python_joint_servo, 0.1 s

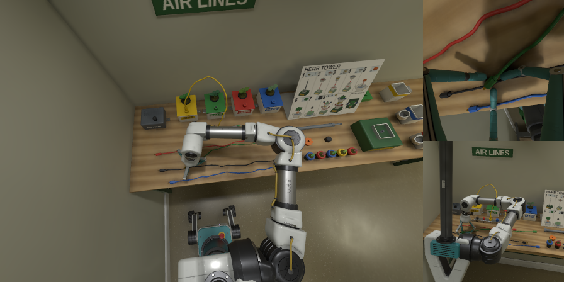R joints 117 21 -98 101 -78 74 40, 502 94 -16, -6 18 -98, -79 -61 -7, 32, tips 0 -23 167, 20 11 167, -19 11 167. Torso joints 132. Base. Camera 314 -11 849, 35 -4 -93, -12 -99 0
arm.servo_j([2.037, 0.370, -1.718, 1.767, -1.363, 1.286, 0.693])
arm.gripper.move(0.032)
arm.move_thumb(0.000, -0.023, 0.167)
arm.move_index(0.020, 0.011, 0.167)
arm.move_middle(-0.019, 0.011, 0.167)
torso.move(0.132)
base.move(0.000, 0.000, 0.000)

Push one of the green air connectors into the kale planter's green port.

arm.gripper.move(0.026)
arm.move_thumb(0.000, -0.018, 0.167)
arm.move_index(0.016, 0.009, 0.167)
arm.move_middle(-0.015, 0.009, 0.167)
